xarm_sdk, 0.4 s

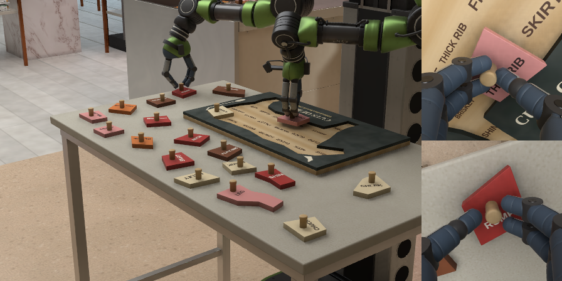R 259 -516 889, -9 2 -100, -98 17 9, 18, tips 0 -18 145, 12 17 146, -12 18 146. L 210 -28 906, 6 5 -100, -86 -51 -7, 2, tips 0 11 145, 12 -9 147, -12 -8 147. Base. Camera 1424 1324 1475, -54 -77 -34, -82 58 -2
right.set_servo_cartesian([258.7, -516.2, 888.6, 174.8, 0.2, -99.7])
right.set_gripper_position(125)
right.move_thumb(0.0, -18.0, 145.0)
right.move_index(11.5, 17.4, 146.3)
right.move_middle(-11.5, 17.7, 146.0)
left.set_servo_cartesian([209.9, -27.9, 906.2, -175.9, 0.6, -59.0])
left.set_gripper_position(14)
left.move_thumb(0.0, 10.9, 145.2)
left.move_index(11.5, -8.7, 146.8)
left.move_middle(-11.5, -7.9, 146.8)
base.move(0.0, 0.0, 0.0)

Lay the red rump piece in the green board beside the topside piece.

right.set_servo_cartesian([258.8, -516.3, 884.3, 174.8, 0.2, -99.7])
right.set_gripper_position(46)
right.move_thumb(0.0, -12.6, 145.0)
right.move_index(11.5, 11.1, 146.3)
right.move_middle(-11.5, 11.5, 146.3)
left.set_servo_cartesian([207.6, -28.0, 897.8, -175.9, 0.5, -59.0])
left.set_gripper_position(0)
left.move_thumb(0.0, 7.4, 143.7)
left.move_index(11.5, -5.2, 145.3)
left.move_middle(-11.5, -5.8, 145.8)
base.move(0.2, 0.1, 0.0)
